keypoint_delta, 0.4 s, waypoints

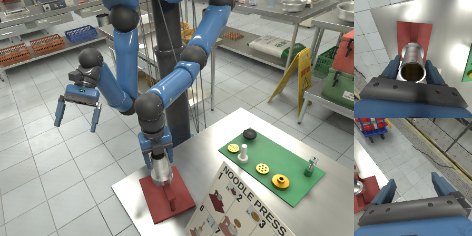R -356 444 535, -20 62 -76, -93 -35 -4, 94. L -109 585 495, 0 100 -1, 96 1 28, 64. Base. Camera 780, -6 63 77, 100 9 0

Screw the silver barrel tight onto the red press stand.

R500500500 L499501500457499552545499449 B500500500
